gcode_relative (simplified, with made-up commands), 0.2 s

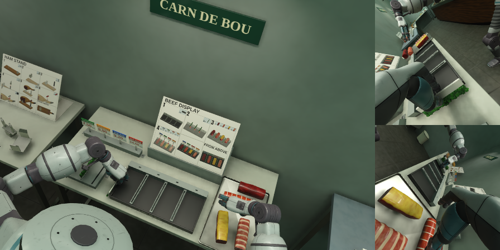R 683 -305 142, 51 2 -86, -4 100 1, 119, tips 21 -14 152, 30 130 154, 6 130 155. L 589 292 51, 12 8 -99, -5 100 7, 4, tips 21 -43 154, 30 -67 155, 6 -68 155. Base. Camera -109 -258 1492, 63 20 -75, 41 -90 11

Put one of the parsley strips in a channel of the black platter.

T2 G91 G1 X-0.1 Y0.0 Z0.7 A0.0 B0.0 C0.0 S0.0
T2 M100 (thumb) 0.2 -4.6 -1.3
T2 M100 (index) 0.0 3.8 -1.4
T2 M100 (middle) 0.0 -3.5 -0.2
